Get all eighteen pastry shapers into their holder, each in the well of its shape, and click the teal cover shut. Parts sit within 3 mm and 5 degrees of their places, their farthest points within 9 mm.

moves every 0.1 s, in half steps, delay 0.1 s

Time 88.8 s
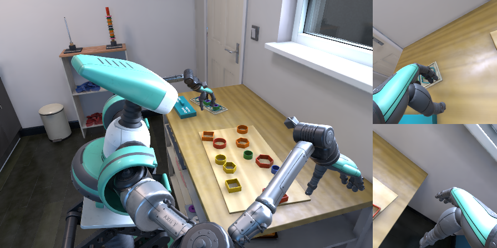C529 R590624378500600500597500525096t515488623i521606624m504606625r487607622l472604602e506606320 L521652570502600498422501437056t515489625i524418626m506417626r490460566l478461560e415615555

L514500385500508500500
L514500385500506500500
L516502385498506502500
L516500387498506502500e554492508
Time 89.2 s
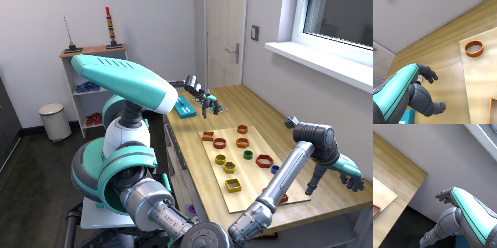C529 R590624378500600500597500525096t515488623i521606624m504606625r487607622l472604602e506606320 L524652545502600499419501441056t515489625i524418626m506417626r490460566l478461560e420615556

L514500387500506500500e562486506
L514498387500506500500e572482501
L514502387500508502500e580484497
L516500387500508500500
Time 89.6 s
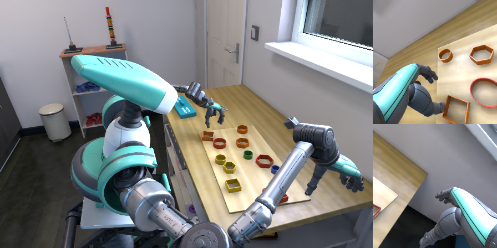C529 R590624378499600500597501525096t515488623i521606624m504606625r487607622l472604602e506606320 L527653521502600498417501445056t515489625i524418626m506417626r490460566l478461560e433612557

L516500387500506500500
R498500500 L514500387500506500500
L516498387500506500500e605480465
L516500387500506500500e603478457
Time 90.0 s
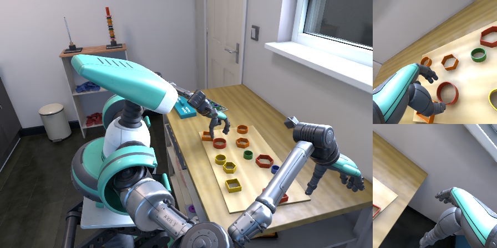C529 R590624378500600500597500525096t515488623i521606624m504606625r487607622l472604602e506606320 L531653497502600499414501449056t515489625i524418626m506417626r490460566l478461560e453609553

L516500387500506502500e604482445
L514500387500506502500e601486435
L513500393500506500500e591488428
L513500399500506500500e579492429
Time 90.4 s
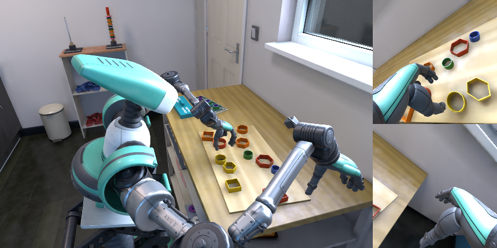C529 R590624378500600500597500525096t515488623i521606624m504606625r487607622l472604602e506606320 L534653473501600499412500452056t515489625i524418626m506417626r490460566l478461560e475605542

L512504413500506500500e565496432
L511508429e548498447
L507512452500504498500
L504512470
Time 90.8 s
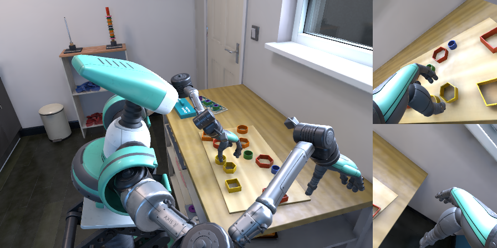C529 R590624378499600500597501525096t515488623i521606624m504606625r487607622l472604602e506606320 L537654455501600499411500455056t515489625i524418626m506417626r490460566l478461560e489604528

L499510488
hold
hold
L500500500
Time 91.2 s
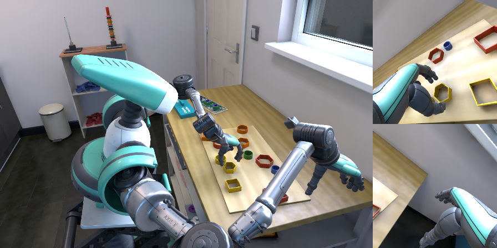C529 R590624378500600500597500525096t515488623i521606624m504606625r487607622l472604602e506606320 L537656453501600500410501456056t515489625i524418626m506417626r490460566l478461560e492605524

hold
L500510500
L500522500498500502500
L500526500
L500524500t500496500i500502500m500503500
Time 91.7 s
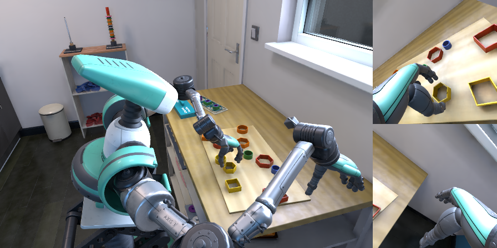C529 R590624378500600500597500525096t515488623i521606624m504606625r487607622l472604602e506606320 L537658453501600499410500456056t515489625i524418626m506417626r490460566l478461560e492606525

L498518500t500494500i500504500m500505500
L498512500i500504500m500505500
L500506500t500495500i500505500m500506500
Lt500496500i500505500m500506500
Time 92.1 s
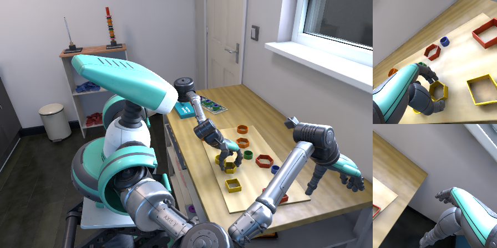C529 R590624378500600500597500525096t515488623i521606624m504606625r487607622l472604602e506606320 L537662453501600499410500456048t515484625i524421626m506421626r490460566l478461560e492608525

Lt500501500i500506500m500501500
Lt500498499i500501499m500501499l501500499
Lm500501499r500500499
L498498500r500499498l501500498
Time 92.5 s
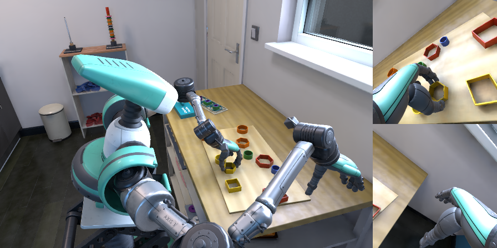C529 R590624378500600500597500525096t515488623i521606624m504606625r487607622l472604602e506606320 L537662453501600499410500456045t515485625i524425626m506424626r490460566l478461560e492608525

L498486500
L500472504
L499458514
L500452528500502500500e476472526
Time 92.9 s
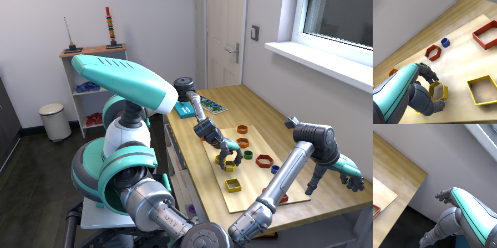C529 R590624378500600500597500525096t515488623i521606624m504606625r487607622l472604602e506606320 L537660453501600499410500456045t515484624i524423625m506424625r490459564l479461558e492607525

L498462558500506500500
L498476588500508500500
L499488606500508500500
L498496614500508500500
